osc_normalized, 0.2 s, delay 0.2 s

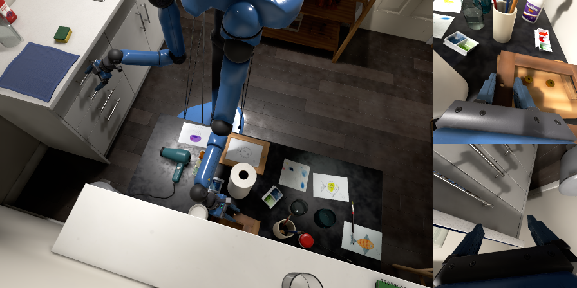R 462 -457 130, 63 -44 -64, 23 89 -39, 94. L 467 581 80, -26 71 -65, 94 35 0, 39. Base. Camera 654 617 1244, -31 -26 -91, -68 73 2

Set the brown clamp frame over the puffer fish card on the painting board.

[0.000, 0.000, 0.000, 0.000, 0.000, 0.000, -1.00, 0.024, -0.212, 0.039, -0.003, -0.002, -0.225, 1.00, 0.000, 0.000, 0.000]
